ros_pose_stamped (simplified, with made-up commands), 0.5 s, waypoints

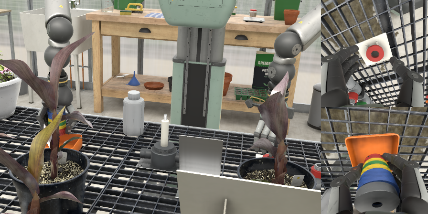R 563 -349 827, 0 -5 -100, 14 -99 4, 47, tips 0 -31 145, 23 26 146, 0 34 147, -23 23 146. L 457 310 818, 0 0 -100, -91 42 0, 71, tips 0 45 145, 23 -44 147, 0 -44 147, -23 -44 147. Base. Camera 1621 217 1337, -92 -20 -34, -23 97 4
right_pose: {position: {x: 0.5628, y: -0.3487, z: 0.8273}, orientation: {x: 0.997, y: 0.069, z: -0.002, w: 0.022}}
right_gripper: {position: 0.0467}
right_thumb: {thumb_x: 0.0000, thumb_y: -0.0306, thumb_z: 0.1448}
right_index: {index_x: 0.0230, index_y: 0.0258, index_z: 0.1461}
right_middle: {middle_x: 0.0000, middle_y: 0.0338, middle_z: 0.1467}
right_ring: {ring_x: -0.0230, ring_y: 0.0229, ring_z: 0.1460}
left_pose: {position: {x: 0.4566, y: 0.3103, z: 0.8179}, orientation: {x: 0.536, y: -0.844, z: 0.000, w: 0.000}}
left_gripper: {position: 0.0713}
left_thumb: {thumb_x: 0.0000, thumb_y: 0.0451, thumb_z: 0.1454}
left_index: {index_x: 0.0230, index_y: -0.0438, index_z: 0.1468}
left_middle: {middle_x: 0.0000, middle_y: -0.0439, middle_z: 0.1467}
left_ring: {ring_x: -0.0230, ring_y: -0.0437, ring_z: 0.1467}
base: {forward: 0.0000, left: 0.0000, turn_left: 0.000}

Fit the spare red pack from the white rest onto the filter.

right_pose: {position: {x: 0.5677, y: -0.3479, z: 0.8189}, orientation: {x: 0.998, y: 0.065, z: -0.002, w: 0.022}}
right_gripper: {position: 0.0320}
right_thumb: {thumb_x: 0.0000, thumb_y: -0.0124, thumb_z: 0.1396}
right_index: {index_x: 0.0230, index_y: 0.0169, index_z: 0.1436}
right_middle: {middle_x: 0.0000, middle_y: 0.0224, middle_z: 0.1447}
right_ring: {ring_x: -0.0230, ring_y: 0.0171, ring_z: 0.1443}
left_pose: {position: {x: 0.4578, y: 0.3131, z: 0.8082}, orientation: {x: 0.536, y: -0.844, z: 0.001, w: 0.001}}
left_gripper: {position: 0.0723}
left_thumb: {thumb_x: 0.0000, thumb_y: 0.0455, thumb_z: 0.1454}
left_index: {index_x: 0.0230, index_y: -0.0438, index_z: 0.1469}
left_middle: {middle_x: 0.0000, middle_y: -0.0445, middle_z: 0.1469}
left_ring: {ring_x: -0.0230, ring_y: -0.0443, ring_z: 0.1467}
base: {forward: -0.0002, left: 0.0000, turn_left: 0.000}
